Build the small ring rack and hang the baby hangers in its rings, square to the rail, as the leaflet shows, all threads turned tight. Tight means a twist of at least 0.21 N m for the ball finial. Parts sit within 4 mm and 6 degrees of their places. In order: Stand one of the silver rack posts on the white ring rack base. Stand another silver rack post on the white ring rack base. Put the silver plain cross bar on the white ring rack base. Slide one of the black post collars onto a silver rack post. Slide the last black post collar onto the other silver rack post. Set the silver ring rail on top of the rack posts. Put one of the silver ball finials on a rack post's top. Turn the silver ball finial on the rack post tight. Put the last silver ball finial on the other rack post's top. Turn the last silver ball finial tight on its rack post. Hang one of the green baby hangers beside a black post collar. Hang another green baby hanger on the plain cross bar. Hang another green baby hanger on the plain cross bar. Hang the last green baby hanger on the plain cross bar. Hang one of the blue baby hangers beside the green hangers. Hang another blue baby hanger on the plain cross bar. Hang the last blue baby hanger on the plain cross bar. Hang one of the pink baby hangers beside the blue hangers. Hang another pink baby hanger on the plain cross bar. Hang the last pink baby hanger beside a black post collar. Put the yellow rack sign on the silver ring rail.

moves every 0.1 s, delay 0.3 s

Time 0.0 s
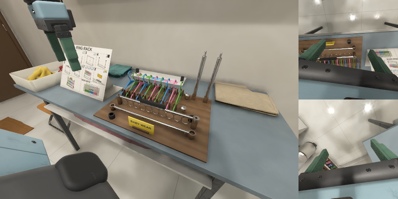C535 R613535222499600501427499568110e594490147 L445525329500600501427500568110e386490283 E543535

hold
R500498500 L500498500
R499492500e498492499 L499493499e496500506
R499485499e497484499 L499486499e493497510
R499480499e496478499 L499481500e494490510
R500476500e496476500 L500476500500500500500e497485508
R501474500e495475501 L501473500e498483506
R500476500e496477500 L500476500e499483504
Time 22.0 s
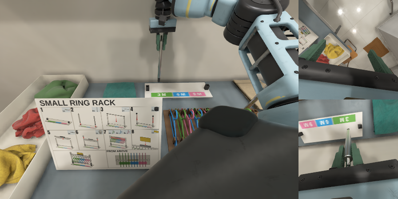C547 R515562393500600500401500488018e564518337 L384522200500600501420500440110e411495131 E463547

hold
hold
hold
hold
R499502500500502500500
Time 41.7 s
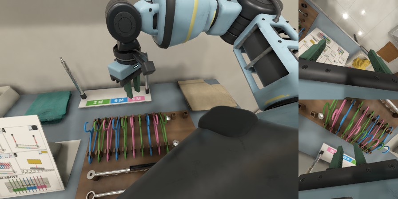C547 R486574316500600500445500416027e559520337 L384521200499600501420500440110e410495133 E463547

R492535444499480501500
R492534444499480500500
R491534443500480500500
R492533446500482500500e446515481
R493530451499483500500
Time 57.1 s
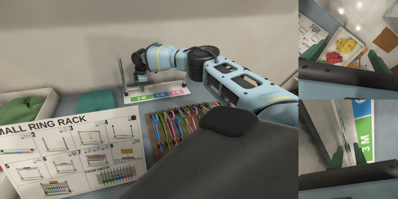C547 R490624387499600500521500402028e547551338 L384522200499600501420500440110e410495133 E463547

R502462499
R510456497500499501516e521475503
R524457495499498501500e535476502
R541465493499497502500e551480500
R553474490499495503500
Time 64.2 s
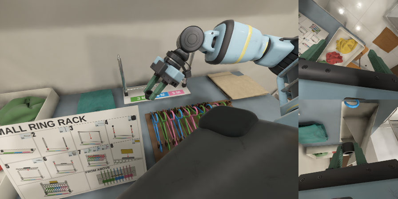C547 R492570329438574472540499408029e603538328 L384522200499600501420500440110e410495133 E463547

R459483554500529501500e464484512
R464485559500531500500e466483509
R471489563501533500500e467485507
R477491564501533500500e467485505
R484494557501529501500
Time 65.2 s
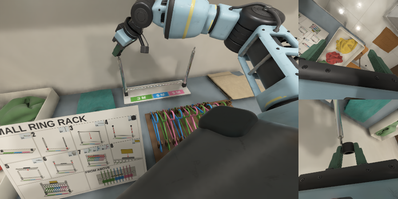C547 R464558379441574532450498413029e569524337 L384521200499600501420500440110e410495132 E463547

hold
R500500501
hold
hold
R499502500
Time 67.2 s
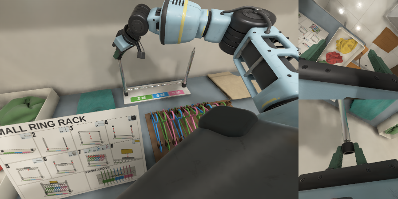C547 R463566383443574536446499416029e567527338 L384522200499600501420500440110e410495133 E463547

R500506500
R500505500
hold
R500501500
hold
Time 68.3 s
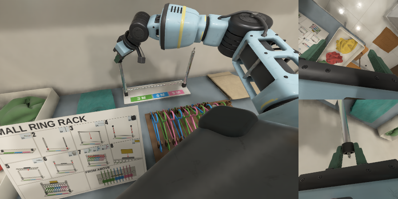C547 R463574383443574536446499416029e567530338 L384522200499600501420500440110e410495133 E463547

R500545500
R500546500
R501548499
R500544500
R500540500e494516500
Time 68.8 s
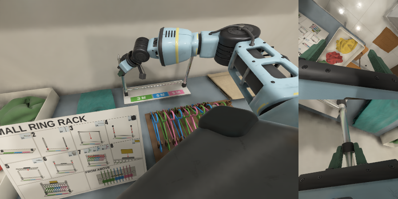C547 R463598383443574536446499416029e566538339 L384522200499600501420500440110e410495133 E463547

R500531500e494512500
R501523500e496510500
R500515500
R500509500
R500505500
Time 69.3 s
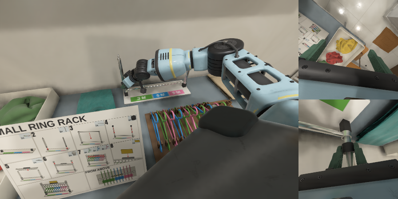C547 R463614383443574536446499416029e563547339 L384521200499600501420500440110e410495133 E463547

hold
hold
R500501500499501500517
hold
R500501500500500500500
R500499500
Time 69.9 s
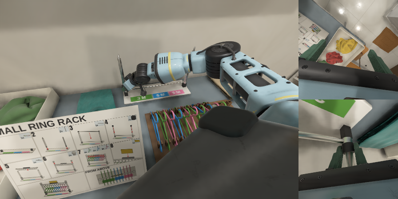C547 R463617383443574536446499416029e563548339 L384521200499600501420500440110e410495133 E463547

R502496498
R506491496
R512484493
R519476488
R521469483500498500497
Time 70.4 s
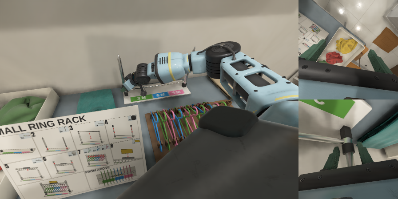C547 R464616382443574536445499416046e564548339 L384521200499600501420500440110e410495133 E463547

R518465477501495500500e530481495
R511463468500491500500
R501462458499486499500
R492465455500484499500
R487471457500484500500
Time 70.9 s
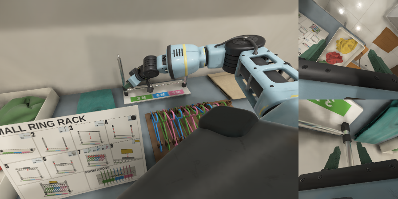C547 R473601373441573534449500414043e579540337 L384521200499600501420500440110e410495133 E463547

R487479466499487500500
R490486478499491500500e495491501
R494493488500495500500
R497497495
hold
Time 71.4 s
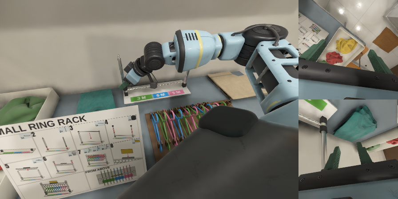C547 R469585352435574518473499404043e581534337 L384521200499600501420500440110e410495133 E463547

hold
hold
B499499500
B495495500
B490490500
B485485500
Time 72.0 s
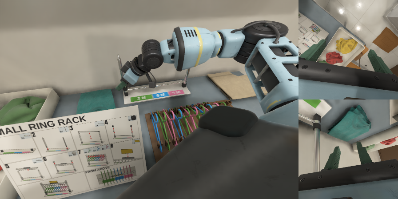C547 R468584350434574516476500403043e580533337 L384522200499600501420500440110e410495133 E463547

B480480499
B475476499
B471472499
B469469499
B466467499
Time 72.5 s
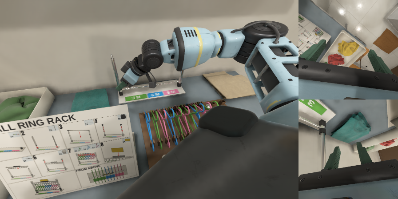C547 R468584350434574516476499403043e580533336 L384522200500600501420500440110e410495132 E463547

B464465499
B463464499
B463463499
B463463499
R500500500 B464465499
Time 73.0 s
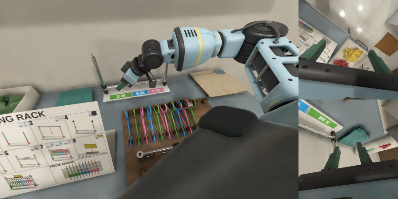C547 R468584350434574516476500403043e580533337 L384522200499600501420500440110e410495133 E463547

B466467499
B469469499
B472472499
B475476500
B480480500
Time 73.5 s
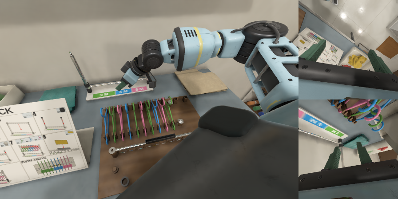C547 R467584350434573516476500403043e578533337 L384522200499600501420500440110e407495133 E463547

B485485500
B490490499
B495495499
hold
hold
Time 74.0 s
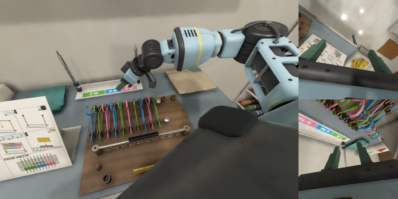C547 R467584350434573516476499403043e580533337 L384521200499600501420500440110e409495133 E463547

hold
hold
hold
hold
hold
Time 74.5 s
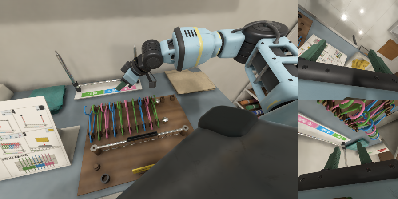C547 R468584350434574516476499403043e580533337 L384522200499600501420500440110e410495133 E463547

R499502493500498500500
R498505484500495500500
R496509470500490500500
R495513456500485500500
R493516444500480500500
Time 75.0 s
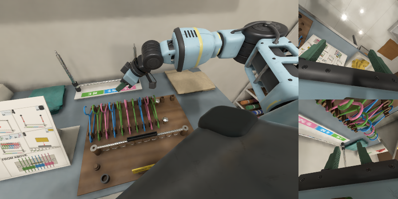C547 R467585347434574514479499402043e580534337 L384522200499600501420500440110e410495133 E463547

R493518437500478500500e485504503
R493520435500477500500e481503504
R493522435500477500500
R494525436500478500500
R494526437500478500500
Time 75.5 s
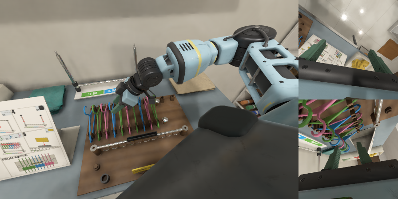C547 R463594317433573490515500401043e574537338 L384522200499600501420500440110e410495133 E463547

R495528438499478499500
R495528440499479499500e460514500
R495526445500482500500e459514497
R496523454500485500500
R498517467500489500500
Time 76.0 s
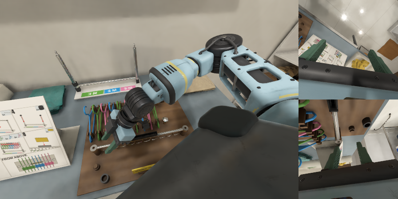C547 R460608283443574464553500415043e556544340 L384521200499600501420500440110e410495133 E463547

R499510480500493500500
R500504491
R500501498500499500500
hold
hold
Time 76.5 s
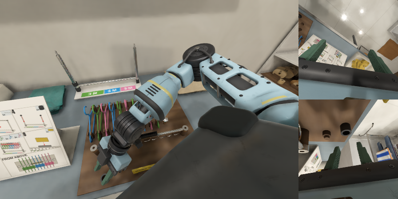C547 R459616268450574455567500426043e543550338 L384522200499600501420500440110e410495133 E463547

R500506500
R500514501
R500523501
R499528500
R500525499
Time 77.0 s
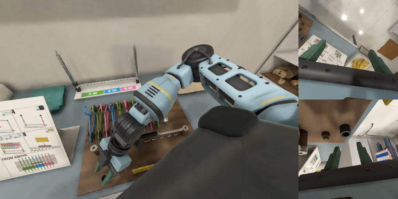C547 R459619268450574455567500426043e543552338 L384522200499600501420500440110e410495133 E463547

R500518500
R500509501
hold
hold
hold
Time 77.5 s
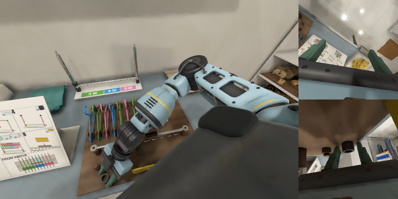C547 R459630268450574455567500426043e542559336 L384522200499600501420500440110e410495133 E463547

R500500500500500500460
R500500500500500500460
R500500500500500500461
hold
R500496500
R500489500
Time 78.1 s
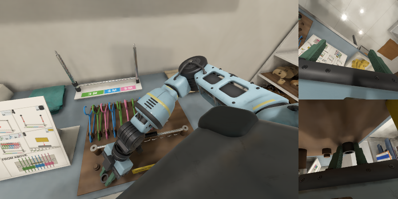C547 R459630268450574455567500426029e542559336 L384522200499600501420500440110e410495133 E463547

R500477502500501500500e502482504
R500464507500502500500
R502457518500506500500
R504456533500510500500
R505460547500514500500
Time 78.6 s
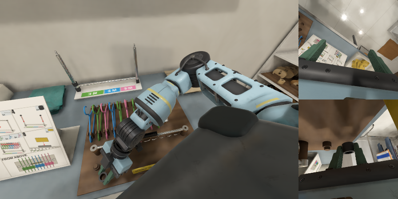C547 R459620269449574456566500425029e544552338 L384522200499600501420500440110e410495133 E463547

R505465554500516500500e539475502
R506470558500518500500e541480500
R507473561500518500500e537485497
R507475562500519500500e534488496
R507475562500519500500e529488495
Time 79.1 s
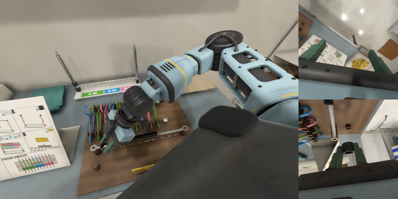C547 R462600294440574470544500410029e563539340 L384522200499600501420500440110e410495132 E463547

R507475561500519500500
R508475562500519500500
R508476563500519500500
R508475563500519500500
R508475562500519500500e507490497 Le501500500
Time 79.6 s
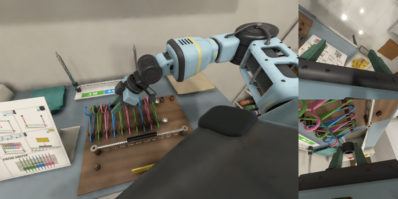C547 R466586331433574494507499400029e579534337 L384523200499600501420500440110e409496133 E463547

R509474561500520500500e504488497
R510474561501520500500e500489498
R510474561501519500500
R509474562501519500500
R510476562500520499500
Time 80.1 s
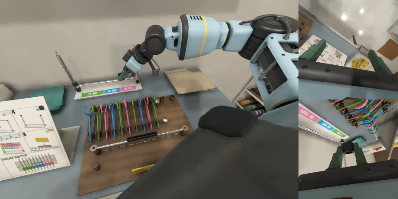C547 R471572361434574516475499403029e582528335 L384521200500600501420500440110e410495133 E463547

R510478563500520500500e482489502
R510481564501520500500
R509486561501519500500
R508494555500516500500
R506499544501513500500
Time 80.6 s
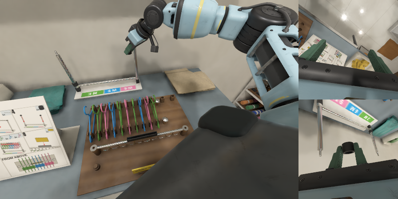C547 R476560395444574538442498418029e574524336 L384522200499600501420500440110e410495133 E463547

R503502530501509500500
R501502516501505500500
R500501506
hold
hold
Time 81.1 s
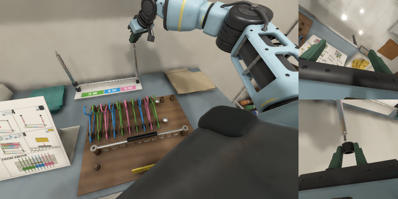C547 R479558415453574548427498432029e563525338 L384522200499600501420500440110e410495132 E463547

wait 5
R500501500
R500503500
R500505500
R501505500
R501505500
R500505500
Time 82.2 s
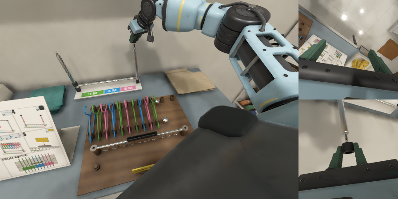C547 R479559415453574549427498432029e563525338 L384522200499600501420500440110e410495133 E463547

R500506500
R500506500e500499500
R500505501
R500504500
R500506500
